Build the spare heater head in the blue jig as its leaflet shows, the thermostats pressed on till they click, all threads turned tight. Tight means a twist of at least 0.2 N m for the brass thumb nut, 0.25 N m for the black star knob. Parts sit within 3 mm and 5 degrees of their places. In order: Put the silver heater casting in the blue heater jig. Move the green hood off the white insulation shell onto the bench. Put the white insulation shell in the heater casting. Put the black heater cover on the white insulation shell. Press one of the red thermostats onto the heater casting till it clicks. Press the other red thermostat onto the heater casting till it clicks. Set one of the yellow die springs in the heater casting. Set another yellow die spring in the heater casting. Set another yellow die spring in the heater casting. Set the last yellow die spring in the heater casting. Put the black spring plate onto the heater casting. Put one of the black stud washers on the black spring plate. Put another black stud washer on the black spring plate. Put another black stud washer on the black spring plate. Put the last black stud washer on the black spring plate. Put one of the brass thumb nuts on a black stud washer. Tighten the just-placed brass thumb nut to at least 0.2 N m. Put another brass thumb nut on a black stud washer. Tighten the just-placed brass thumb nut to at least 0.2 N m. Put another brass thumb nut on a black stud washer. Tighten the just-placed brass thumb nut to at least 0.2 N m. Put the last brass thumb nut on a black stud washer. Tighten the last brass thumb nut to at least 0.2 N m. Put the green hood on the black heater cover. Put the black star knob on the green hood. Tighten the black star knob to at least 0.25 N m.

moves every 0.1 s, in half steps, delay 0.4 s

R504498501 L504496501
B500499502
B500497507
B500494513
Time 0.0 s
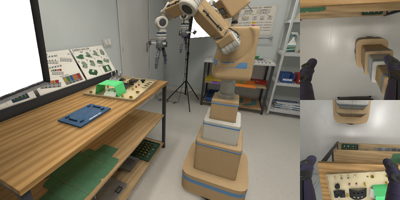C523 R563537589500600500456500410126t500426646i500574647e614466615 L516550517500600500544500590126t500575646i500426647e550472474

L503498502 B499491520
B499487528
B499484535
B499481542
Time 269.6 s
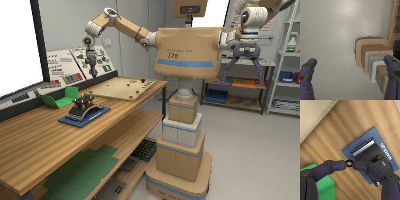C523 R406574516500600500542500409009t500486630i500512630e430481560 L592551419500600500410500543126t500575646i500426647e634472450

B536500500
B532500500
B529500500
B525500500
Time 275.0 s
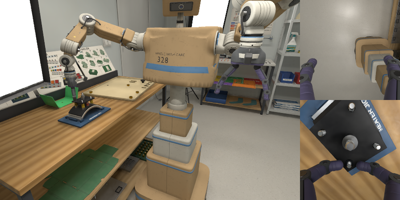C523 R389595481500600500542500409023t500480630i500519631e409492522 L576551385500600500410500543126t500575646i500426647e619472418

R502430501
R502418507500498500500
R499422524500490500500
R496440549502482501500
R491458578503472500500
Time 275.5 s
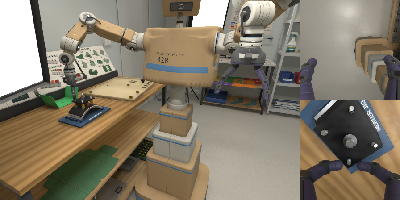C523 R389588481500600500542500409023t500480630i500519631e411488525 L575551385500600500410500543126t500575646i500426647e619472418

R490472600503464500500
R490486610501458498500
R490494610502458501500
R491496613502456501500
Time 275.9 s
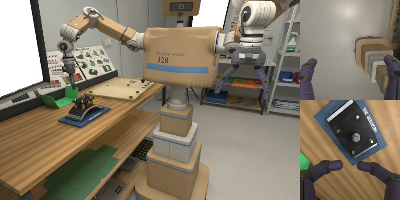C523 R388575490500600500553500415023t500480630i500519631e414481535 L576551385500600501410500543126t500575646i500426647e619472418

R490498614502456501500
R490498614503456500500e533486557
R490496614504458501500e535478543
R491496613503458502500e537478537
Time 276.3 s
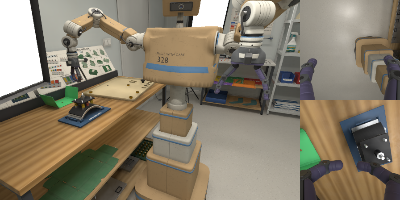C523 R386573512500600499576499435023t500480630i500519631e417482554 L575550385500600501410500543126t500575646i500426647e619472418

R491496613502458501500
R489496612502458501500
R490496610502458501500
R490496610502456501500
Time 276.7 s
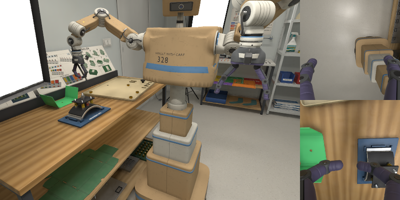C523 R383573536500600500592500461023t500480630i500519631e424479566 L576551385500600500410500543126t500575646i500426647e619472418

R490496610502456501500
R489496612502458501500
R490496610502458501500
R491496606502458501500
